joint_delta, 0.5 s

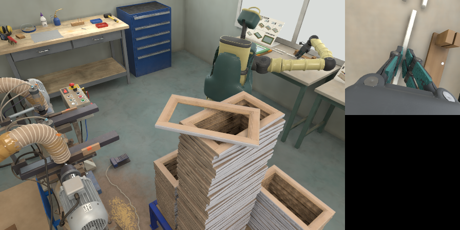R joints 111 71 75 100 114 74 -41, 738 -422 35, 15 39 -91, 92 -38 -1, 10. Torso joints 407. Base. Camera -2038 -637 1153, 66 43 -62, 55 -84 0

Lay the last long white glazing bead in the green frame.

R531459532533506524590490 B500500500
